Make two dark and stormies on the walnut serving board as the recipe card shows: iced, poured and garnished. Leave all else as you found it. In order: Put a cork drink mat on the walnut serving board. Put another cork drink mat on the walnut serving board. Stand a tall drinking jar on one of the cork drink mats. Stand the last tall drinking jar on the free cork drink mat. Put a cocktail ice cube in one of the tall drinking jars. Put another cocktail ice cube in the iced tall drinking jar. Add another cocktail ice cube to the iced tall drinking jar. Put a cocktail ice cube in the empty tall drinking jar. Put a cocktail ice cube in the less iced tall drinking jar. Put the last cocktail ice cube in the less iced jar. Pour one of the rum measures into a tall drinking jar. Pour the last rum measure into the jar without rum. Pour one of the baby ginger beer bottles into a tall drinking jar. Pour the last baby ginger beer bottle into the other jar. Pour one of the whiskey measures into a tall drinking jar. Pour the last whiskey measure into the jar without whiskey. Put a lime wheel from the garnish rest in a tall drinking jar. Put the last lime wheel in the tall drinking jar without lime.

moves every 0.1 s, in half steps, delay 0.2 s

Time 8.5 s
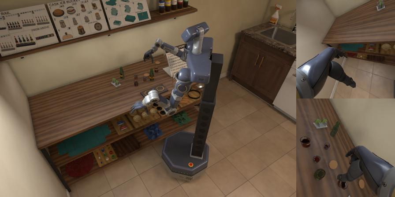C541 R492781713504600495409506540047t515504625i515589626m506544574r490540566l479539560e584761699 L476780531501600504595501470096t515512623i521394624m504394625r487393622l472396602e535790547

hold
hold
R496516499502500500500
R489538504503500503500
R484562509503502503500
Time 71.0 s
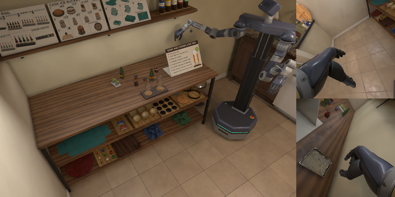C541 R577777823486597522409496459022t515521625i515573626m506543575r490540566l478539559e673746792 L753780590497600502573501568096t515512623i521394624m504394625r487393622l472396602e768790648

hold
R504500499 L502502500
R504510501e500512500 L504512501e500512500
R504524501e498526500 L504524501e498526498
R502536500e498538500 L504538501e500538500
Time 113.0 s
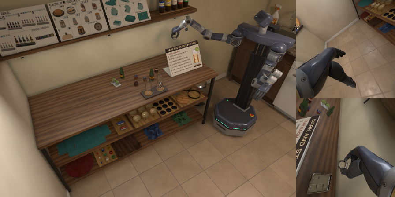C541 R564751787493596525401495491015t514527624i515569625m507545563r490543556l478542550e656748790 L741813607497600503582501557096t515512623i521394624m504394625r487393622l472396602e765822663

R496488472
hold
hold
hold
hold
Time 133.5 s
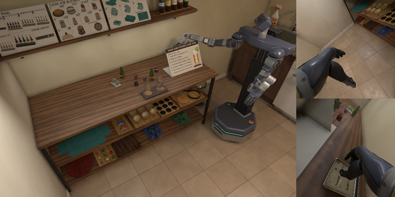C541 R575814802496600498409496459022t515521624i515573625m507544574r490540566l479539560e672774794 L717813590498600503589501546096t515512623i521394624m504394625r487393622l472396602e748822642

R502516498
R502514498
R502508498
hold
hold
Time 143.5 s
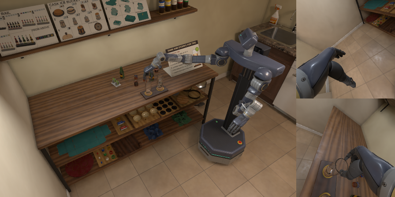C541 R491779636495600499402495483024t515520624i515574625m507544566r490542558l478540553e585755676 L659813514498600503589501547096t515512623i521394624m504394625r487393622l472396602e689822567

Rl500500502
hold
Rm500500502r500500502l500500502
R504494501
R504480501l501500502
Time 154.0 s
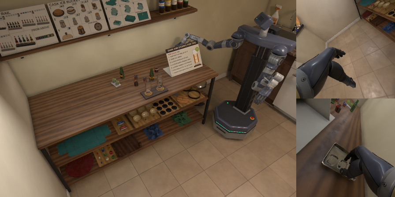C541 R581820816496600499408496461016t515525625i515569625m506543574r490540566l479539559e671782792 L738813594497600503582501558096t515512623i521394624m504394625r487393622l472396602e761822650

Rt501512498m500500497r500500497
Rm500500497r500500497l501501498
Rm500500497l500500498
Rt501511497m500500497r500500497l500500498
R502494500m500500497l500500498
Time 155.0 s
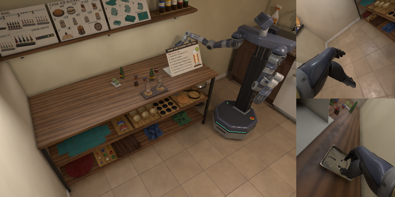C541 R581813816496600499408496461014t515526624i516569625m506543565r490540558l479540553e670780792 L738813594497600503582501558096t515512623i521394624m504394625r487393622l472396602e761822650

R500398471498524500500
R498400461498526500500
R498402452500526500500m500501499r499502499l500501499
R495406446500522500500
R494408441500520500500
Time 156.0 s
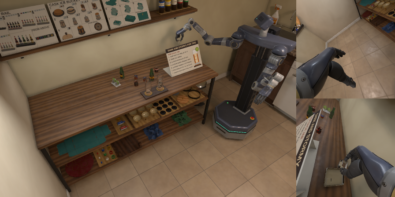C541 R577763793495600500400495497015t515527624i516569625m506545562r490543556l478542551e663766791 L738813594497600503582501558096t515512623i521394624m504394625r487393622l472396602e761822650

R465432437500508500500
R462452449
R466474466500502502500
R481488484
hold
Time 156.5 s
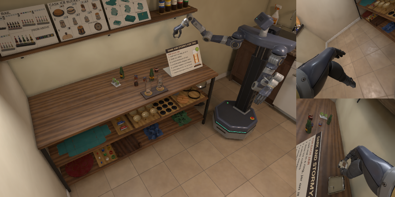C541 R568747777496600500400496504015t515527624i516569625m506545562r490543556l478542551e654749780 L738813594497600503582501558096t515512623i521394624m504394625r487393622l472396602e761822650

hold
hold
hold
B504501501
B511502504
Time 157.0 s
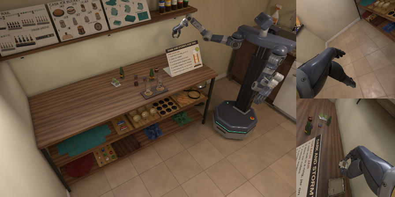C541 R566746776495600500400495504015t515527624i516569625m506545562r490543556l478542551e653746778 L738813594497600503582501558096t515512623i521394624m504394625r487393622l472396602e761822650

B519504507
B526506510
B534508512
B540510514
B545511516
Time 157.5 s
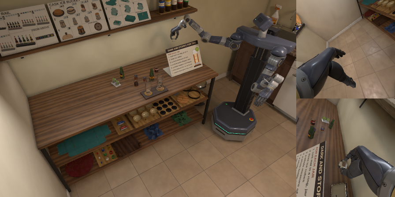C541 R558746764495600500400495502015t515527624i516569625m506545562r490543556l478542551e646747770 L735813586497600503580501559096t515512623i521394624m504394625r487393622l472396602e757822644

B550512519
B554513520
B557514521
Rt502511498 B559514522
B560514522
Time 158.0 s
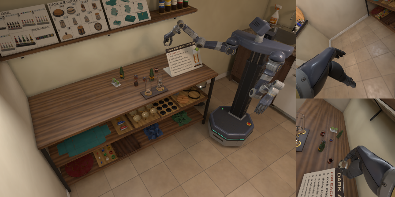C541 R538746728495600499400495495015t515527624i516569625m506545562r490543556l478542551e627747741 L727813563497600503576501565096t515512623i521394624m504394625r487393622l472396602e746822623

B559515522
B558515521
B556514521
B553512520
B549511518
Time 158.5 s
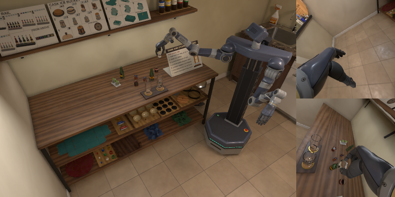C541 R518746683495600499401495487015t516526625i516569625m506545562r490543556l478542551e605747704 L719813533497600502571501571096t515512623i521394624m504394625r487393622l472396602e733822595

B544511516
B538510514
B532507512
B525505509
B517504506
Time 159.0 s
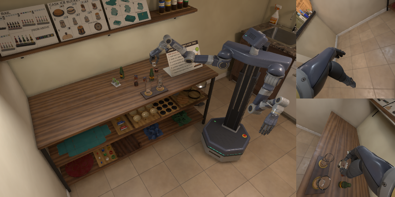C541 R504746647495600499402495480015t516526625i516569625m506545562r490543556l478542551e589747672 L715813511497600502566500575096t515512623i521394624m504394625r487393622l472396602e724822573

B509502503
hold
hold
hold
hold
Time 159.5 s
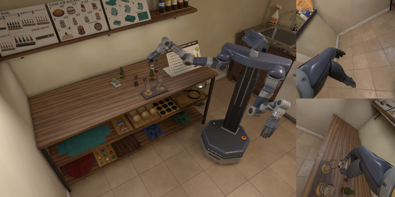C541 R501746639495600499402495479015t516526625i516569625m506545562r490543556l478542551e585747662 L714813505497600502565501576096t515512623i521394624m504394625r487393622l472396602e722822566

hold
R490504492
R476514487500502500500
R468536487
R465560490502504500500
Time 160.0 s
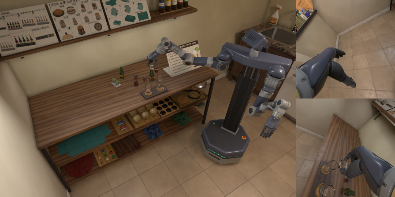C541 R499747637495600499402495479015t516526625i516569625m506545562r490543556l478542551e584746661 L714813505497600502565501576096t515512623i521394624m504394625r487393622l472396602e722822566

R468578495
R478584499500504502500
R489576502
R500562502500502500500
R504546501
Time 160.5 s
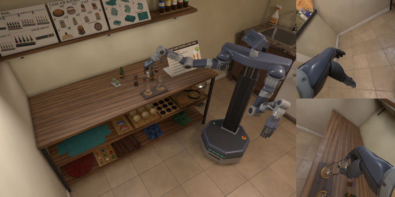C541 R491766636496600499402496482015t516526625i516569625m506545562r490543556l478542551e584753658 L714813505497600502565501576096t515512623i521394624m504394625r487393622l472396602e722822566

R504536501
R504526501
R504520501
R504514501
R502508500t500508498i500492499
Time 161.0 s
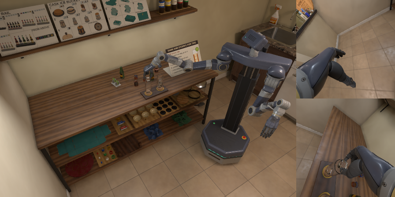C541 R491777636496600500402496483015t516526625i516569625m506545562r490543556l478542551e585762659 L714813505497600502565501576096t515512623i521394624m504394625r487393622l472396602e722822566

R502502500t500503499i500497499
Rt500499500i500501500
Rt500498500i501502500
Rt500497500i500503500
R504498501t500494500i500504500m500499502r500499501l500499501
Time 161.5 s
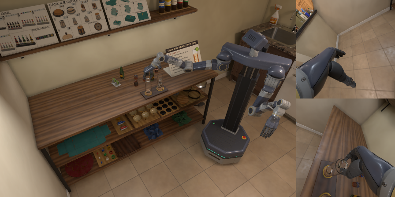C541 R490779636496600500402496483017t516525625i515570625m506545562r490543556l478542551e585764659 L714813505497600502565501576096t515512623i521394624m504394625r487393622l472396602e722822566

Ri500503500m500499506r500499502l501497503
Rt499496500i500502500m500500507r500498506l501497504
Rm500500506r500499504l500499504
Rm500500506r501497504l500500503
Rr500498504
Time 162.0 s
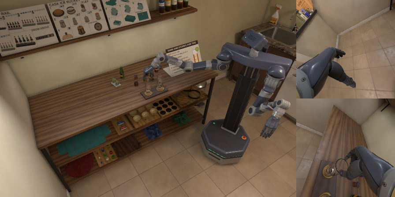C541 R490779636496600500402496483024t516519625i515574625m506544568r490541559l478539554e585764659 L714813505497600502565501576096t515512623i521394624m504394625r487393622l472396602e722822566

Rm500500503l501500502
Rm500500502r500500502
R504494501r500501501l500500502
R504476501r500501501l500500502
R506454501t500501500r500501502l500499502
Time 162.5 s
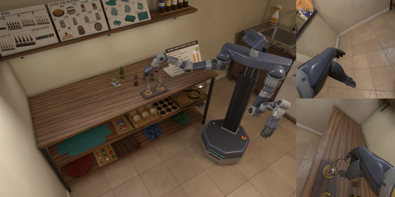C541 R490779636496600500402496483025t515519625i515574625m506544574r490539564l478540557e585764659 L714813505497600502565501576096t515512623i521394624m504394625r487393622l472396602e722822566

R508434500t500506499i500496499m500500499r500501501
R509422498502498502500t500502500i500499500m500499500e493444496 L504500501
R513410499503496503500t500504500i500497500m500500499l501500500
R518406502507496504500t500498500i500501500m500500501
R521426507511496506500
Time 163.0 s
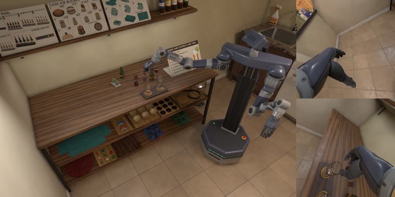C541 R491764636495600500402495482020t515522624i515572625m506543574r490540566l478539559e584756658 L714813505497600502565501576096t515512623i521394624m504394625r487393622l472396602e722822566

R518452512511498506500i500501500
R512478513507498504500
hold
hold
hold
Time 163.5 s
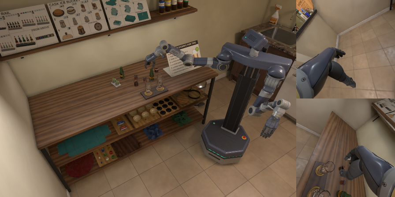C541 R495750638491599508403493478023t515521624i516573625m506544575r490540566l479539559e584747659 L714813506497600502565501576096t515512623i521394624m504394625r487393622l472396602e722822566

hold
B496499499
B488498496
B479497494
B471496491
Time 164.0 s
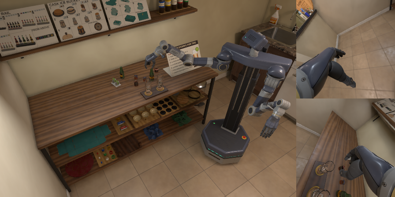C541 R495751639491599508403493479023t515520624i516573625m506544575r490540566l479539559e584747660 L714813506497600502565500576096t515512623i521394624m504394625r487393622l472396602e722822566

B463494489
B456493487
B450492485
B445492483
B440491482
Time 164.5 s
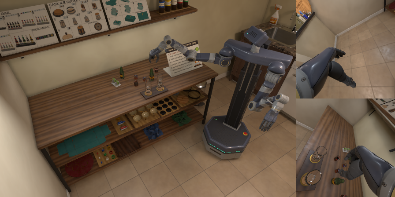C541 R505751665491599508402493483023t515520624i516573625m506544575r490540566l479539559e594747680 L719813523497600502568501573096t515512623i521394624m504394625r487393622l472396602e729822581

B436490481
B434490480
B432490479
B431490479
B431490480
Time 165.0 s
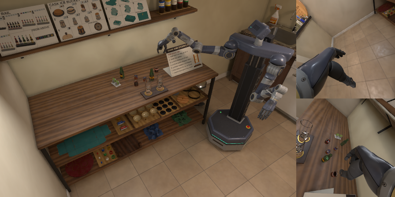C541 R526750710492599509401493490023t515520624i516573625m506544575r490540566l479539559e615747716 L729813553497600502573501568096t515512623i521394624m504394625r487393622l472396602e742822609

B433490480
B435490480
B438491481
B443491483
B449492485
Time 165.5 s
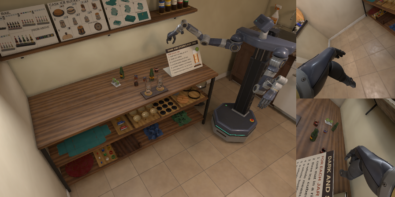C541 R552750756493599509400493497023t515520624i516573625m506544575r490540566l479539559e641747756 L742813584497600503578501562096t515512623i521394624m504394625r487393622l472396602e760822639

B455493487
B462494488
B469495490
B477496493
B486498496
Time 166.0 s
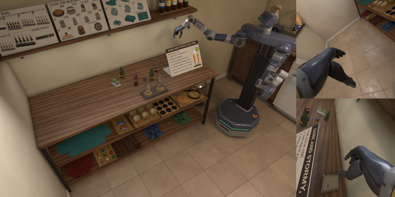C541 R572750786493599510400493503023t515520624i516573625m506544575r490540566l479539559e662747783 L753813604497600503581501558096t515512623i521394624m504394625r487393622l472396602e774822659

B494499498
hold
hold
hold
hold
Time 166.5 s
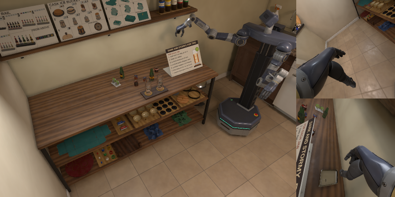C541 R576751792493599510400493504023t515520624i516573625m506544575r490540566l479539559e668747790 L755813608497600503582501557096t515512623i521394624m504394625r487393622l472396602e778822665

hold
hold
hold
hold
R508510512504498501500
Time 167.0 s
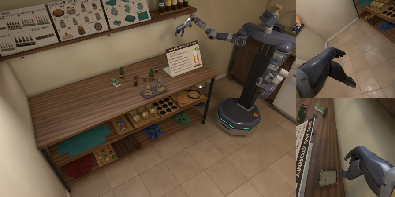C541 R576750792493599510400493504023t515520624i516573625m506544575r490540566l479539559e668747790 L755813608497600503582501557096t515512623i521394624m504394625r487393622l472396602e778822665

R512524527508496502500
R514548538506492501500
R513568544504488499500
R513584544502486498500
R512588539498482498500
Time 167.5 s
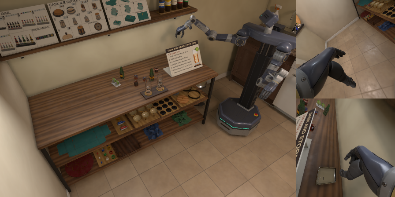C541 R578758799492599514400492499023t515520624i516573625m506544575r490540566l479539559e670753794 L755813608497600503582501557096t515512623i521394624m504394625r487393622l472396602e778822665

R513592534495480497500
R516592530491478496500
R520594523491476496500
R524594513489474495500e522542511
R527592498489474495500
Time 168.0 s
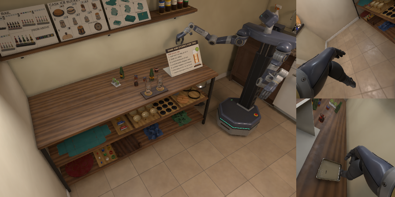C541 R581784808493599508402495481023t515520624i516573625m506544575r490540566l479539559e676769799 L755813608497600503582501557096t515512623i521394624m504394625r487393622l472396602e778822665

R527586490491476496500
R519570486492480498500
R513552488496488499500
R508526493498494500500
R504506499
